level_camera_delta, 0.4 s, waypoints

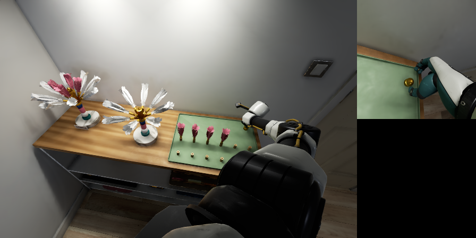R 436 689 629, 0 100 0, 54 0 84, 52, tips 15 16 124, 23 84 125, 6 82 125, -10 40 66, -21 39 60. Base. Head -46 46. Camera 1552, 0 72 69, 100 0 0

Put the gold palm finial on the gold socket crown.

R500511498500500500490t500502500i500491500m500493500r500500500l500500500 B500500500
